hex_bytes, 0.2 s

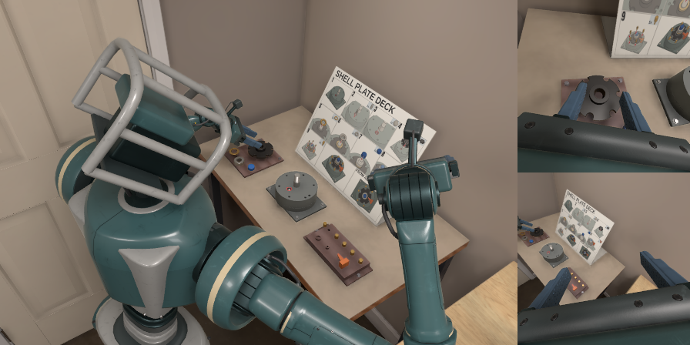R 272 533 581, 33 49 81, 91 -38 -14, 110. L -18 959 1200, 76 62 20, 26 -1 -97, 53. Base. Camera 1037, 0 68 73, 100 1 0

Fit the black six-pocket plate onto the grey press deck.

8008008008008008000007F07E881880080080083D800800800
